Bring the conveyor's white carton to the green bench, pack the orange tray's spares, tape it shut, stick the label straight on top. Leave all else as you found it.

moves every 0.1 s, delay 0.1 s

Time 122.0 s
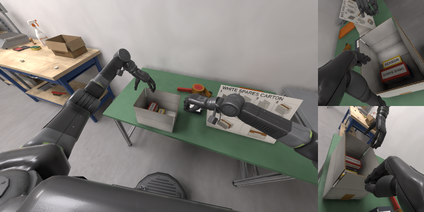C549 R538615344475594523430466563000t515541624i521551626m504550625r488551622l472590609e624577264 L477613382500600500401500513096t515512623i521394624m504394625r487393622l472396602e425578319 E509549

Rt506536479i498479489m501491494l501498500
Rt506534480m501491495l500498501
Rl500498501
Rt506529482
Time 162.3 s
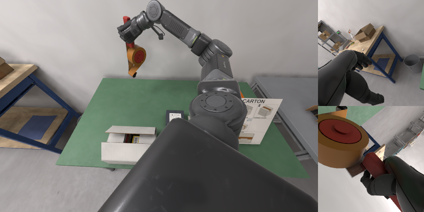C553 R452558413431521569446549431000t538560602i519532582m506530578r492526575l481529572e556557358 L357575241479595523564531430080t515501625i521406625m504405625r488405622l472404606e401569141 E448553

Rt497501496 B500546446
Rt497501496 B500552439
Rt499501497 B500556435
B500561430
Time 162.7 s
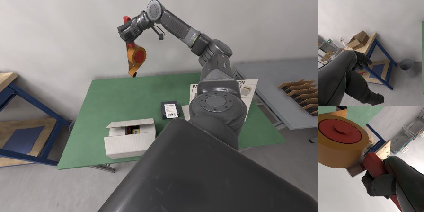C553 R452558413431521569446549431000t536561597i519532582m506530578r492526575l481529572e555557360 L358575241479595523564531430080t515501625i521406625m504405625r488405622l472404606e402569142 E448553

B500563427
B501567423
B501569420
B501569420
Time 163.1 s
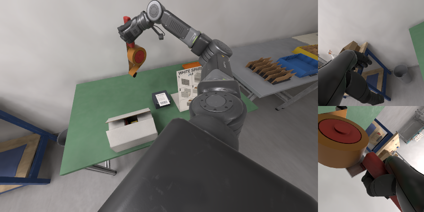C553 R452558413431521569446549432000t536561597i519532582m506530578r492526575l481529572e555557361 L358575242479595524564532430080t515501625i521406625m504405625r488405622l472404606e402569143 E448553

B501569420
B501568420
B501567422
B501565424
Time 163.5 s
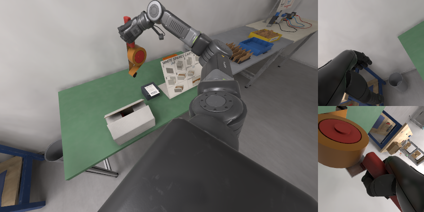C553 R452558414431521569446549432000t536561597i519532582m506530578r492526575l481529572e555557361 L358575242479595524564532430080t515501625i521406625m504405625r488405622l472404606e403569143 E448553

B501563427
B500558432
B500554437
B499549443
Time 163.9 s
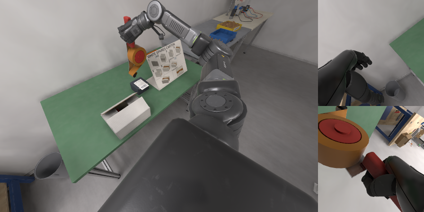C553 R452558414431521569446549432000t536561597i519532582m506530578r492526575l481529572e556557361 L358575242479595524564532430080t515501625i521406625m504405625r488405622l472404606e402569144 E448553

B499544449
B499538456
B500531464
B499524472
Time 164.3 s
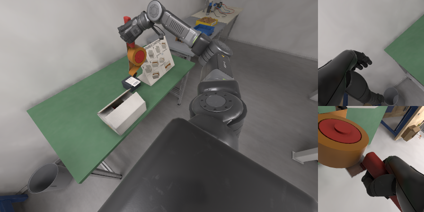C553 R452558414431521569446549432000t536561597i519532582m506530578r492526575l481529572e558557357 L358575242479595524564532430080t515501625i521406625m504405625r488405622l472404606e399569144 E448553

B499517480
B499510489
hold
hold
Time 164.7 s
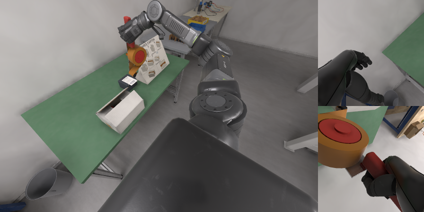C553 R452558414431521569446549432000t536561597i519532582m506530578r492526575l481529572e558557357 L358575242479595524564531430080t515501625i521406625m504405625r488405622l472404606e399569143 E448553

hold
hold
hold
hold
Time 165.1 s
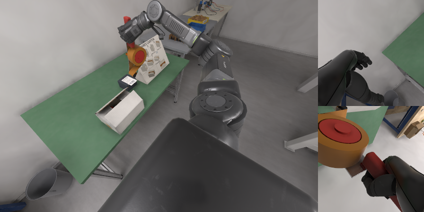C553 R452558414431521569446549432000t536561597i519532582m506530578r492526575l481529572e557557356 L358575242479595523564531430080t515501625i521406625m504405625r488405622l472404606e398569142 E448553

E505499
E526494
E558488
E586482
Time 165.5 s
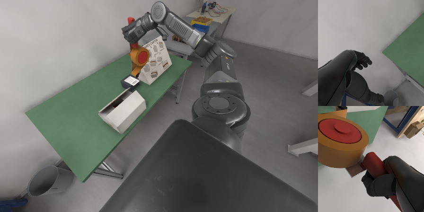C552 R462558416435521573443549434000t536561597i519532582m506530578r492526575l481529572e563557353 L358575249480595525560531426080t515501625i521406625m504405625r488405622l472404606e394569148 E451553

E598480
E587482
E558488
hold
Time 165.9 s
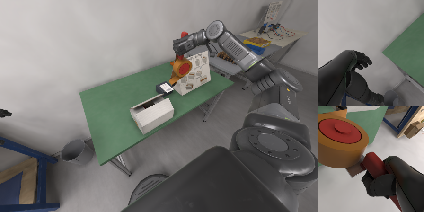C548 R532560416466521592422549460000t536561597i519532582m506530578r492526575l481529572e604559320 L375577299491595530528531409080t515501625i521406625m504405625r488405622l472404606e370571192 E472548

hold
hold
hold
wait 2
L511503505499501500500
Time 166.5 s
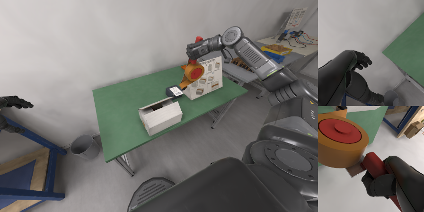C547 R544560413473521594420549466000t536561597i519532582m506530578r492526575l481529572e609559313 L379577307493595531522531408080t515501625i521406625m504405625r488405622l472404606e368571201 E476547

L524508512498502500500
L538514520497504500500
L544516524496504500500
L549518526496505500500
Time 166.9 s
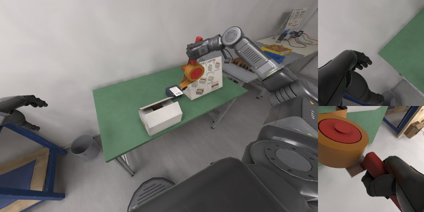C547 R544560413473521594420549466000t536561597i519532582m506530578r492526575l481529572e609559313 L390581313494596528519529406080t515501625i521406625m504405625r488405622l472404606e369576209 E476547

L550518526496505499500
L550518526496505499500
L549518525496505500500
L549518525496505500500
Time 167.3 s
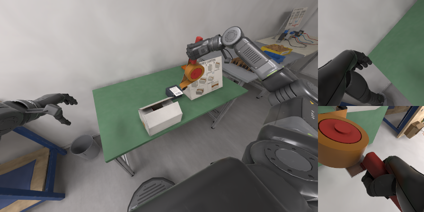C547 R544560413473521594420549466000t536561597i519532582m506530578r492526575l481529572e609559313 L412589324496598522512522403080t515501625i521406625m504405625r488405622l472404606e376587234 E476547

L549518525496505500500
L549518525496505500500
L549518526496504500500
L549518525496504499500
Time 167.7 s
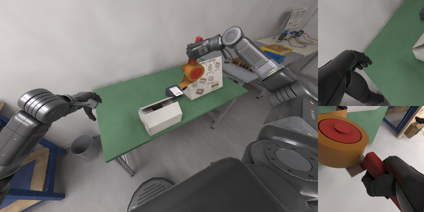C547 R544560413473521594420549466000t536561597i519532582m506530578r492526575l481529572e609559312 L429596333497599516507517402080t515501625i521406625m504405625r488405622l472404606e383590248 E476547

L550518526496505499500
L549518525496505500500e533502535
L549518525496505500500
L549517525496505499500
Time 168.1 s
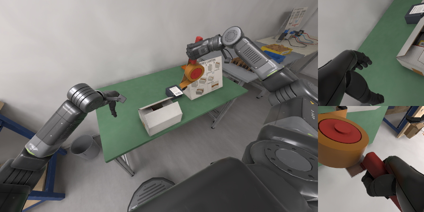C547 R544560413473521594420549466000t536561597i519532582m506530578r492526575l481529572e609559312 L451605345498600509500509400080t515501625i521406625m504405625r488405622l472404606e399592266 E476547

L549517526497505499500
L549518526497505499500
L549518525497505500500
L548520525496504500500e542492524
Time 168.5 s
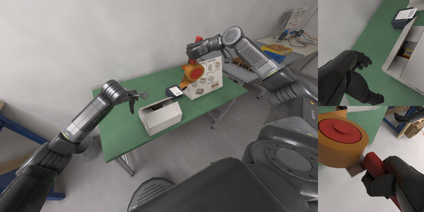C547 R544560413473521594420549466000t536561597i519532582m506530578r492526575l481529572e609559312 L468611354500600504494504400080t515501625i521406625m504405625r488405622l472404606e411593274 E476547

R498501497500499499500 L544522522496504500500e535485522
R492518494500494497500 L529525515498503499500e519486514
R486537490500488495500 L512526506e504492506
R481550487500485494500 L501528500e496497500
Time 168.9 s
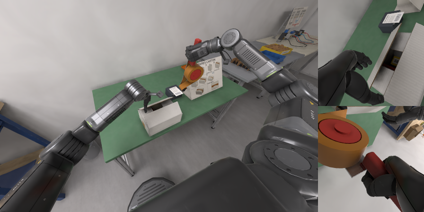C547 R542565412469521593423551462000t536561597i519532582m506530578r492526575l481529572e609559312 L482621362499600499489499401080t515501625i521406625m504405625r488405622l472404606e424588282 E476547

R481547488501485495500 L498529499e496499499
R487530492501490497500 L499528499e500504498
R495512496 L499529499e503508497
L500528498e503507498
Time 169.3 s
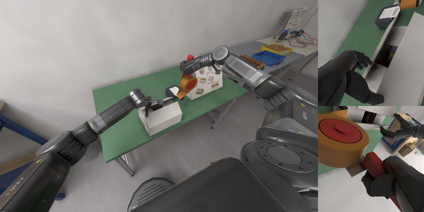C547 R536581408455522587432555451000t536561597i519532582m506530578r492526575l481529572e608564312 L483632362500600500489500401081t515501625i521405625m504405625r488405622l472404606e423588282 E476547

L500530497e502502500
L499527497i501501500e501498502
L498523498t501499500e501496502
L498515498e502498502
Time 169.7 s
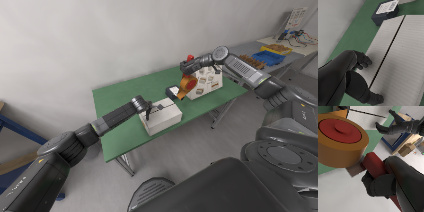C547 R536581408455522587432555451000t536561597i519532582m506530578r492526575l481529572e608564312 L483641363500600501489501401080t514501625i521406625m504406625r488405622l472404606e423589282 E476547

L498510498
Lt502499500
Lt503499500
Lm499498501
R500504499 Lt503498500
R500515499
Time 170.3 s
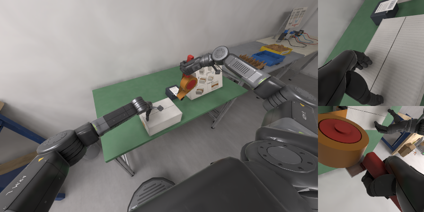C547 R536581409455522586432555451000t536561597i519532582m506530578r492526575l481529572e608564313 L483643363500600501488501401080t514502624i521406625m505407624r488405622l472404606e423587283 E476547

R500529499 Lt504498501m499497502
R499540500499499500500
R498543499498499501500 Lt504498501
R496539498498500502500
